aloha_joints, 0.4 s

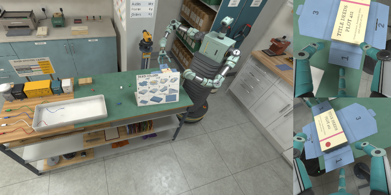R joints 45 95 -78 112 -56 35 -131, 373 -394 73, 41 58 -71, 33 -81 -48, 125, tips 0 -95 138, 39 23 147, -62 36 147. L joints 58 10 -64 84 -129 90 -126, 479 -113 54, -12 -56 -82, -93 -23 29, 100, tips 0 58 146, 51 -29 146, -50 -29 147. Torso joints 384. Base. Camera 1660 519 1162, -51 -43 -74, -72 69 10
[1.005, 0.177, -1.125, 1.470, -2.254, 1.565, -2.191, 0.70, 0.000, 0.058, 0.146, 0.051, -0.029, 0.146, -0.050, -0.029, 0.147, 0.779, 1.651, -1.353, 1.953, -0.971, 0.603, -2.294, 0.88, 0.000, -0.095, 0.138, 0.039, 0.023, 0.147, -0.062, 0.036, 0.147, 0.384, 0.000, 0.000, 0.000]

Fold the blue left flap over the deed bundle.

[0.975, 0.191, -1.141, 1.631, -2.314, 1.537, -2.097, 0.70, 0.000, 0.058, 0.147, 0.050, -0.029, 0.146, -0.050, -0.029, 0.147, 0.782, 1.604, -1.286, 1.943, -1.133, 0.629, -1.930, 0.88, 0.000, -0.096, 0.138, 0.039, 0.022, 0.147, -0.062, 0.036, 0.147, 0.384, 0.000, 0.000, 0.000]
